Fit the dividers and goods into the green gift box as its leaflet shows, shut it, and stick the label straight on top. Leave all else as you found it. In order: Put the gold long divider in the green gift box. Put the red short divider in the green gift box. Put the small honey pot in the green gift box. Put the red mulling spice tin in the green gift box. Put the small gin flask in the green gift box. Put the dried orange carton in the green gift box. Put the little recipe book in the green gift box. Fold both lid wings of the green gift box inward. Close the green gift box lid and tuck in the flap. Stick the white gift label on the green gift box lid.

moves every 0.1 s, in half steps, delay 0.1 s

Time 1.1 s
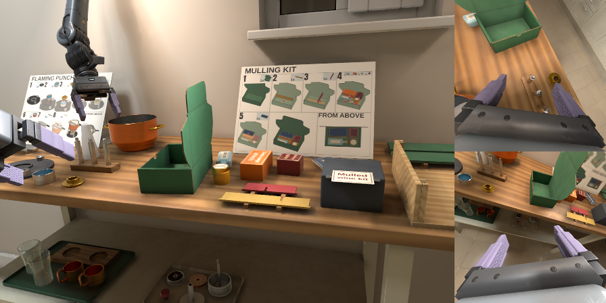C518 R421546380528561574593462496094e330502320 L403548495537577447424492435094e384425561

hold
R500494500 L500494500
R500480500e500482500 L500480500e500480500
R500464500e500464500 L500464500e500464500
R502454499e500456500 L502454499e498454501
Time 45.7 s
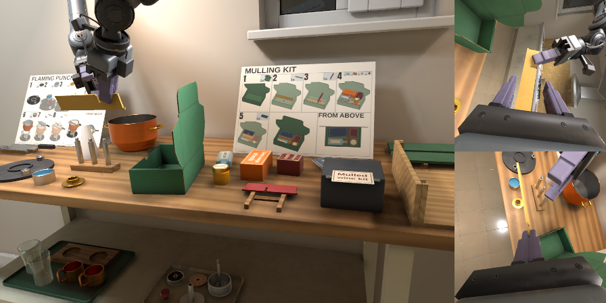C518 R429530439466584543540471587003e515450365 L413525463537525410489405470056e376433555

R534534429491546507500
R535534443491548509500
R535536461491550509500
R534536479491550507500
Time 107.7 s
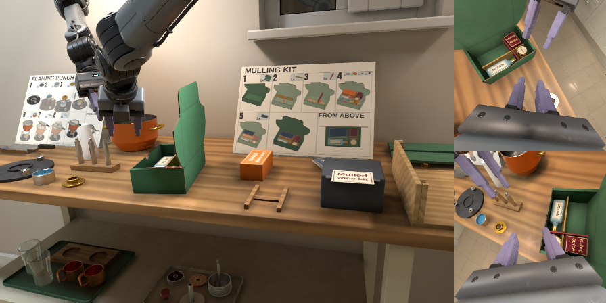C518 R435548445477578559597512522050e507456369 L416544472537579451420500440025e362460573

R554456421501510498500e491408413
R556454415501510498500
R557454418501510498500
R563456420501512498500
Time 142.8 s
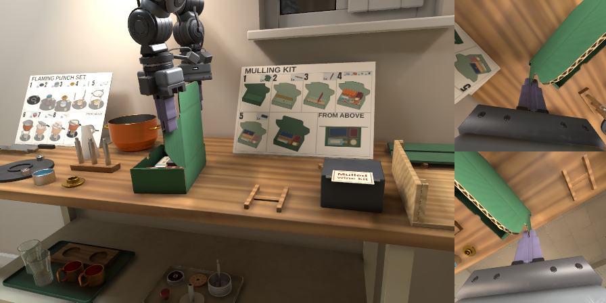C518 R464546432506600506571500429002e449458358 L474547493504600492411500454002e421438536

R492500513500554500500e500508516 L487500492500446500500
R492500515500554500500e509494521 L488500490500446502500
R494500515500552500500e518484524 L490500489500448502500
R496500515502550500500e513486522 L492500489500450502500
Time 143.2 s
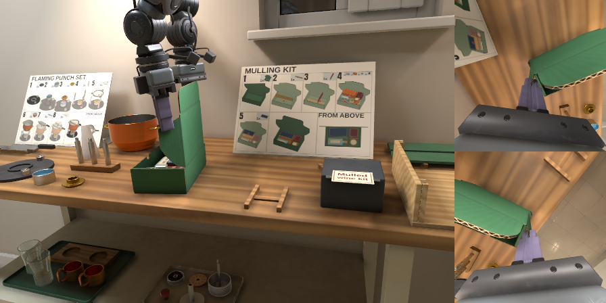C518 R462546435508600503536499407002e451457363 L471547491507600494437500422002e419442538

R498500514502548500500e513486522 L492500489500452502500
R498500512500546500500e516482526 L494500489500454500500
R498502512500540498500e514484524 L494500489500460498500
R498502510501534496500e505494518 L495500491499468496500
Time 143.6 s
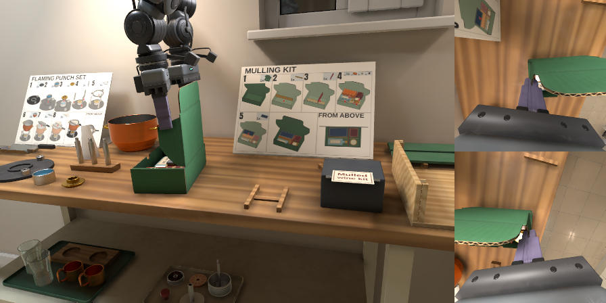C518 R461546438509600500501500400002e454454369 L470547488509600497468500405002e417445537

R495504509501526492500e500504514 L491502493497474492500
R491504507500520488500e500502516 L489502496497480490500
L492502497497490494500
hold
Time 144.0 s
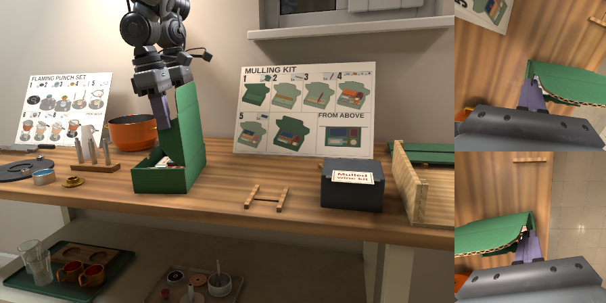C518 R460547439515599498483500401002e454454372 L468548487515599498486500401002e414447540

hold
L500500500500500500500
hold
R500500500500502498509 L500500500500500500509
Re494512499
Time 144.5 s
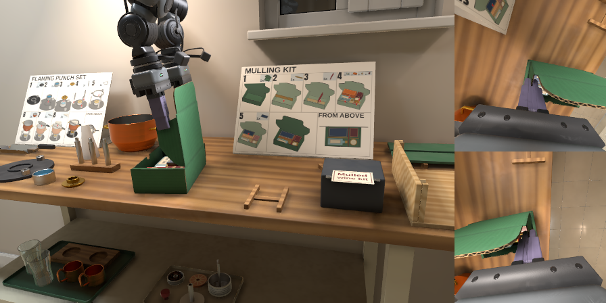C518 R460547439515599498483500401002e454454372 L468548487515599498486500401002e414447540

Re487522496
Re483526494
R494504501499500492500e479530497 L494504501499500492500
R484510502497500482500e481530507 L484510502497500478500
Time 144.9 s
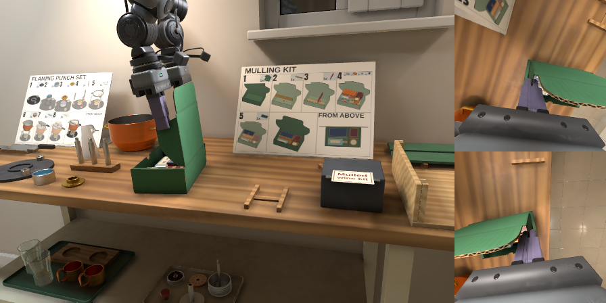C518 R460547439516599497482500402003e450460371 L468548487516599497486500401003e414447542

R472516504496500474500e483528519 L472516504493500469500
R470520504496500470500 L468520505493500465500
R470524504493498467500 L470524504494500460500
R472528504493498467500 L470528504494500460500
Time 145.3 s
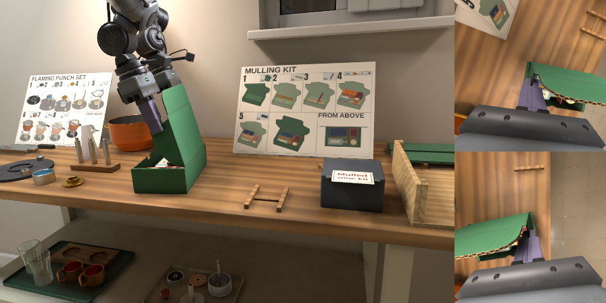C518 R454550440536593494483501402003e446466376 L463551488540591494485500401003e401451554

R474530504495498464500 L472530502492502461500
R479528505494498462500e436564518 L476530502492502463500e451538511
R481528505493498465500e430564504 L478528503495502464500e449554497
R480526501493500467500e458536514 L478528501495500466500e459554484
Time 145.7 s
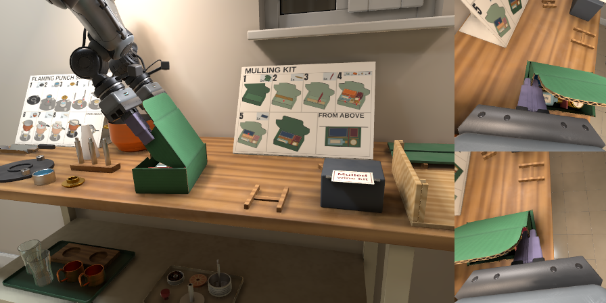C518 R449556441560580490484500401003e434478382 L457557489565575489484499401003e390459557

R486522502496500470500e479516523 L484524502496500470500
R490518501497500478500 L490520501496500476500
R494512501498500484500 L492514501498500484500
R496506501499500492500 L494508501499500492500
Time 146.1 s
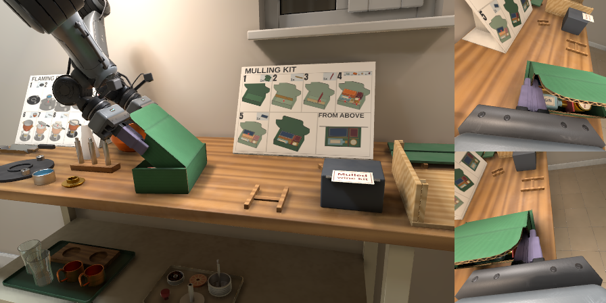C518 R447561441575565488484500401003e431480387 L455561489579560487484500401003e386467552

R498502500499500496500
L498504498
hold
hold
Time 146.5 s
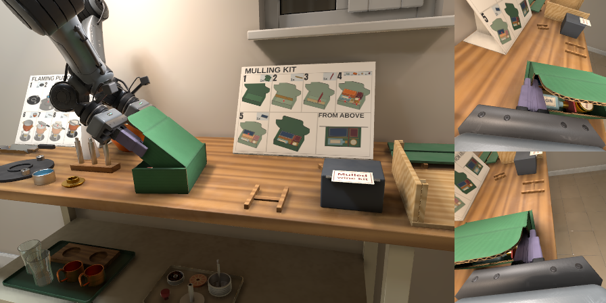C518 R446561441576563488484500401003e430480388 L454562489581558487485500401003e386468551

R500500500502500500517 L498502498500502500505
hold
R500500500500500500500
hold
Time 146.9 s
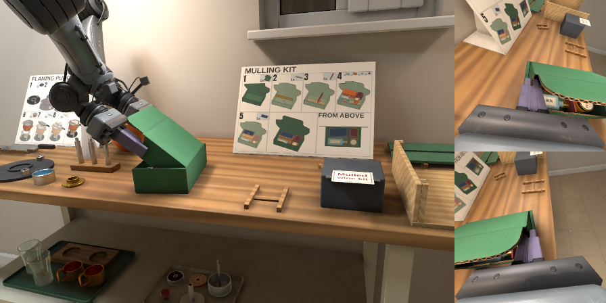C518 R446561441577563488484500401003e431480388 L454562489581557487484500401003e386468551

hold
hold
R498500498
hold
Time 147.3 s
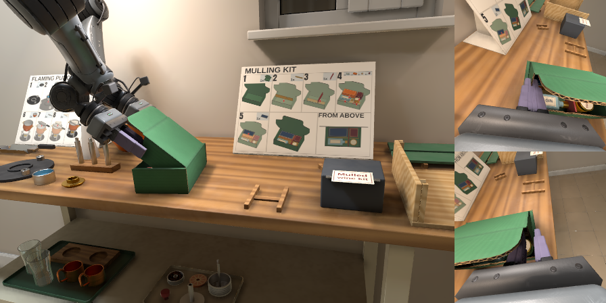C518 R446561441577563488484500401020e431480388 L454562489581557487484500401002e386468551

hold
Re510494488
Re515490482
Re514490484
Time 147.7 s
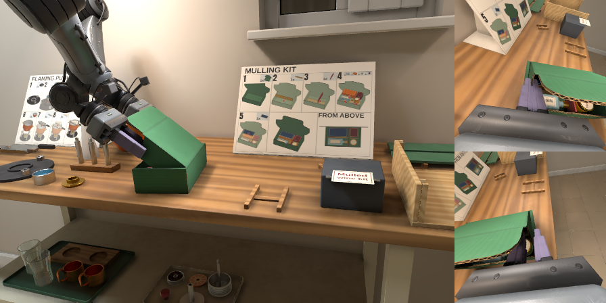C518 R446561441577563488484500401020e432479386 L454562489581557487484500401002e386468551

Re514490486
Re512490488
Re513490490
hold
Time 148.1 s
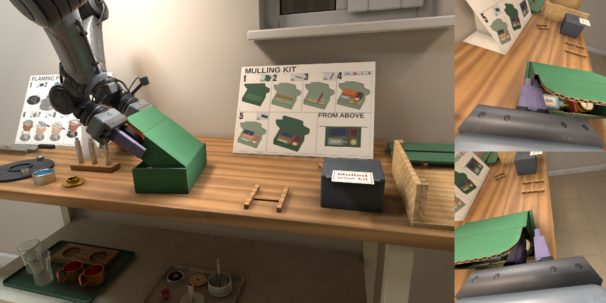C518 R446561441577563488484500401020e435477383 L454562489581557487484500401002e386468551

R496496499e509494491
R482486503e502498490
R471478496e498502484
R466474477e500500470
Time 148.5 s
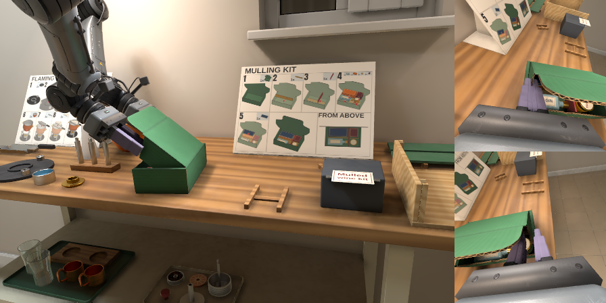C518 R443558442576563488484500401020e435477380 L454562489581557487484500401002e386468551

R469480444499500506500e506492445
R480498416497502523500
R491514396497504537540
R494522390501504546540
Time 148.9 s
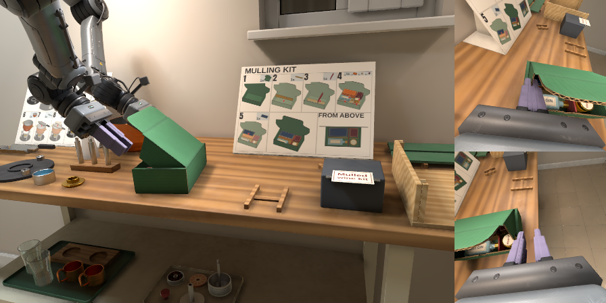C518 R438557424565574486483496402020e435475360 L454562489581557487484500401002e386468551

R497524395504502552540
R504520402510498551540
R515512413517492548540e432462381
R531500435528486540536e470438405
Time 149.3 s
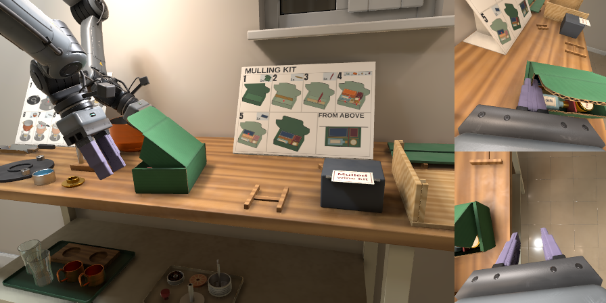C518 R439561403532594493487497401058e421468330 L454562489581557487484500401002e386468551

R543488463537482531500e497424426
R558476497543478516500
R569468528547476503500
R574464550547474491500
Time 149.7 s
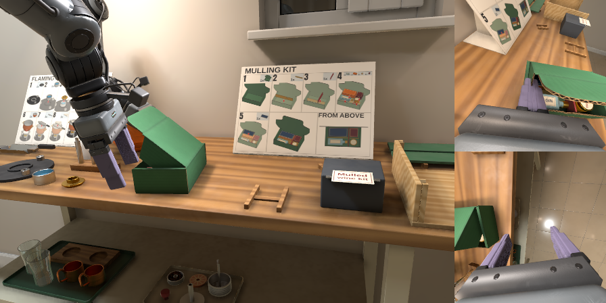C518 R451557401517595526502526404080e420454317 L454562489581557487484500401002e386468551

R580462565544474483500
R582462577543474479500
R583462583541474476500
R579468583537474474500
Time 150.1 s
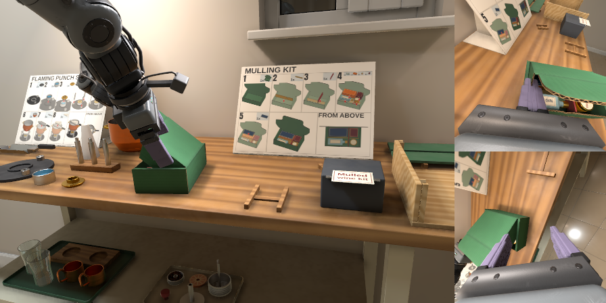C518 R469549416521578558526553419080e422455319 L454562489581557487484500401002e386468551

R579476585535472477500
R579488583531470479500
R566508579526466486500
R532538568518458499500
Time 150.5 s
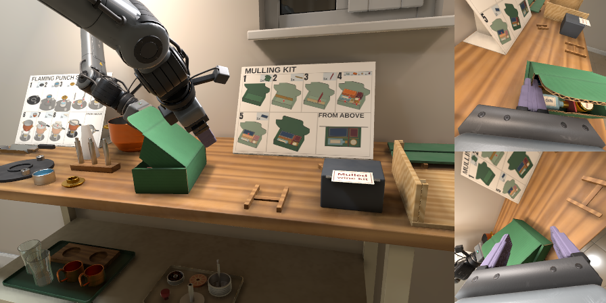C518 R485547434514559579551564443080e431463334 L454562489581557487484500401002e386468551

R497554559511452508500
R468550557511448508500
R452540558513450504500
R452528556514458500500
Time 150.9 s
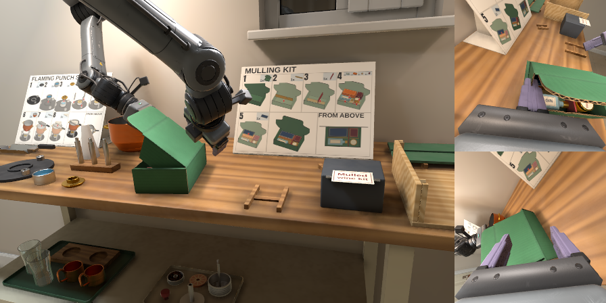C518 R480557448480550584565571473080e443466362 L454562489581557487484500401002e386468551

R459518551512468498500
R470514543508480499500
R479516535504490499500 L500502500500500502518
R483518533
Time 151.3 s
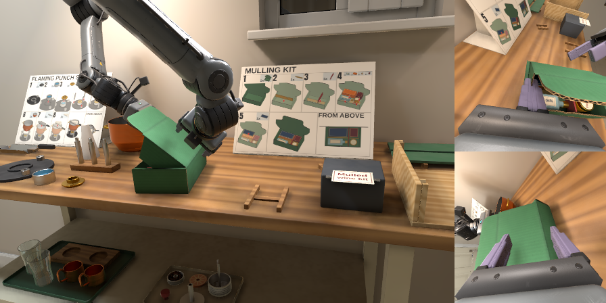C518 R473561458466545583569572490080e444468381 L454562489581557487484500401002e386468551

R486518530
R488518528500500500500
R491514524 L498496500498500500500
R492508513 L484486502e480500515
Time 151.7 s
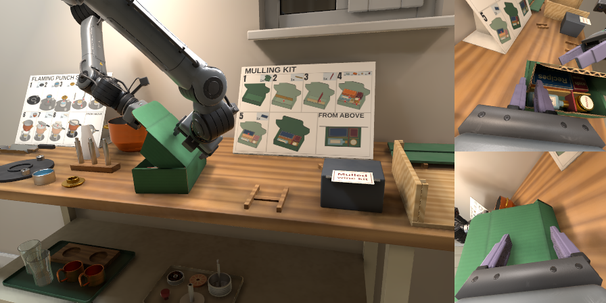C518 R471564464466544583569572490080e441470389 L454561489581558487484500401020e386468551

L464476505500500500495e465498525
R496504499 L447466508e462490532
L435454512e459484536
L426444507503502504495e444480543
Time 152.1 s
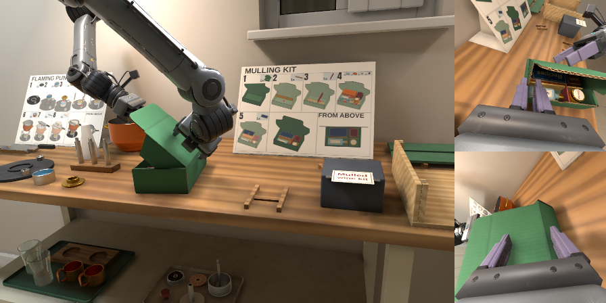C518 R470564464466544583569572490080e441471389 L443554491581558487484500401015e378466558

L433442496503506510500
L468450472507514523497
L499458452513522532500
L511466454515522530497
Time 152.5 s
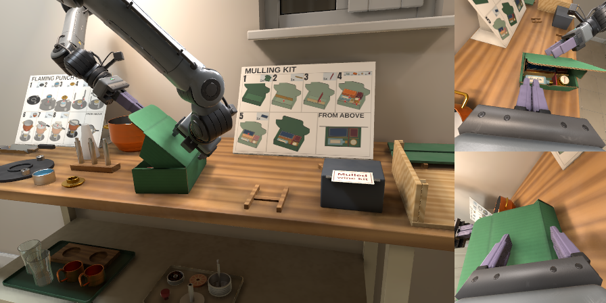C518 R470564464466544583569572490080e441471390 L435543485569570483474502403006e375457566

L511476462512518527500
L511480466510516525500e548472495
L511480466510516525500e562474485
L511478468510516527500e577478471
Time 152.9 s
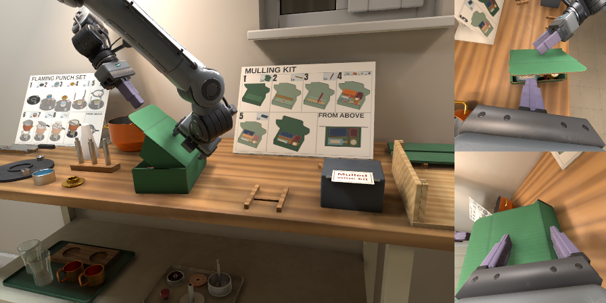C518 R470564464466544583569572490080e441471389 L437538477552583481461504408000e386451565

L511478468512516527500e587478457
L512478470512516527500e593474444
L515474465513518530500e597470429
L516470459515520534500
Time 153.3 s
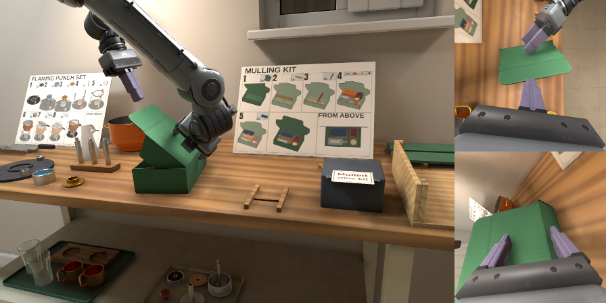C518 R470564464466544583569572490080e441471389 L440532470532593483448502414000e404446554

L517482465514516528500
L521502475511510519500
L520518485506506511500
L517524491
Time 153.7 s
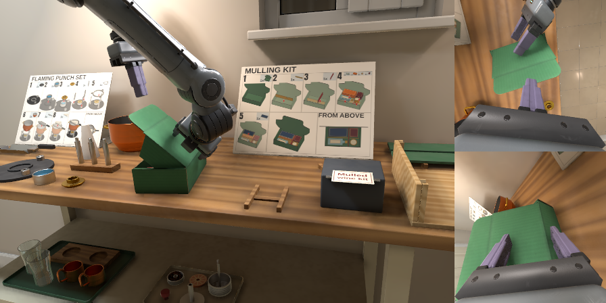C518 R470564464466544583569572490080e441471389 L444532464516598488440500420000e416443541

L510518499
hold
L500500500
hold
hold
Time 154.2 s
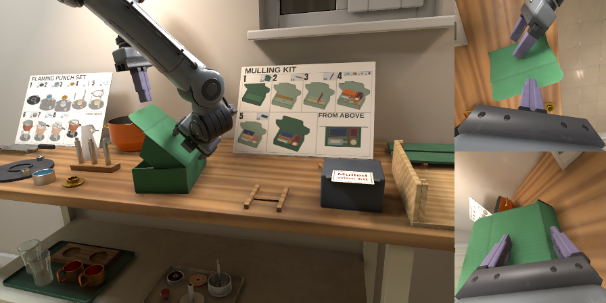C518 R470564464466544583569572490080e441471389 L445534463516598488440500420000e416444540

R498502500500500502500 L494506501497500496500
R496502503501500504500 L484512504495500493500
R497502505501500504500 L479514505493500491500
L481516505493500491500
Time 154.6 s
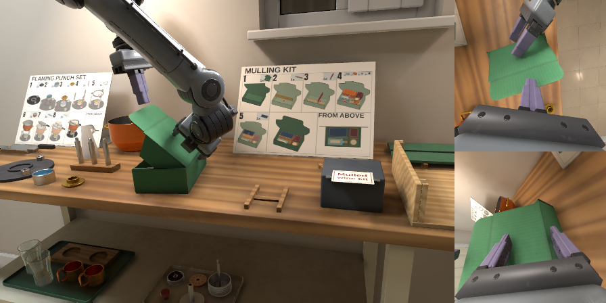C518 R470564465465543583567574490080e440471392 L443536464520597484440500420000e412446544

L481518505493500491500
L480518503492500489500
L482518503490500487500
R498500500 L484516500488500486500
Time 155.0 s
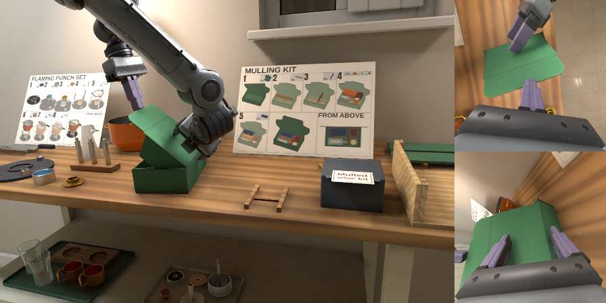C518 R470564465465543583567574490080e440471392 L439540465528594479440500420000e405450551

R498500500 L482522501485500482500
R498500500500500498500 L480528501483500478500
R498502500 L484534500480500475500
L490538499478500471500
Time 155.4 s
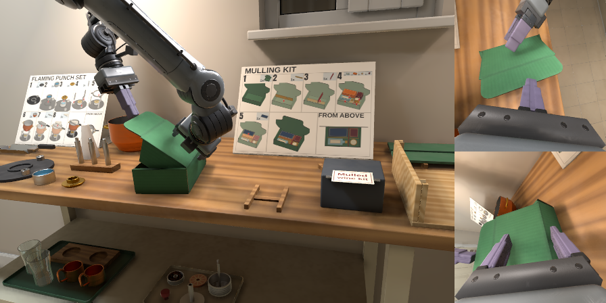C518 R470564465465544583568573490080e441471391 L435546465542585467440499420000e392454559

R496502501500500498500 L496540503477500469500
L507542503479500469500
R494502501500500500500 L519542503481498470500
R490502501500498500500 L529538502482498472500
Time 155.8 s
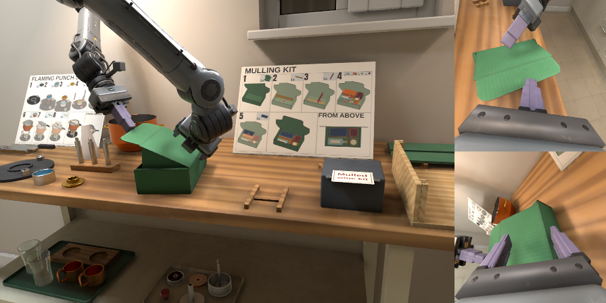C518 R471565464467545583570571489081e441471389 L433554465558568455439499420000e383462558

L536534499487498478500
R482502505499498504500 L542530496492498485500
L538526494495498493500
R484502502500500502500 L530522496
